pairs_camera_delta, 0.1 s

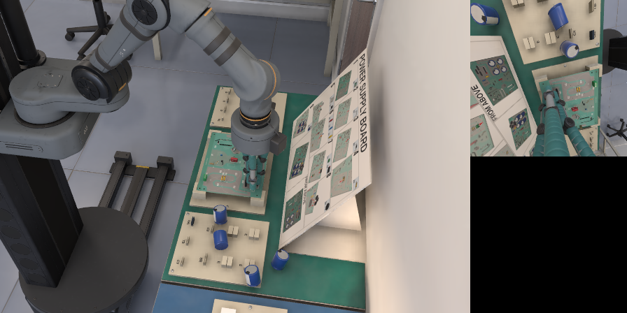R 43 57 1194, 1 68 73, -93 27 -24, 7. Base. Camera 1775, 0 -68 -73

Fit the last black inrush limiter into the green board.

position x=+0 y=+1 z=+1 rotation rx=+0.3 ry=+0.0 rz=+0.0 grip=-2 | base forward=+0 left=+0 turn_left=+0.0
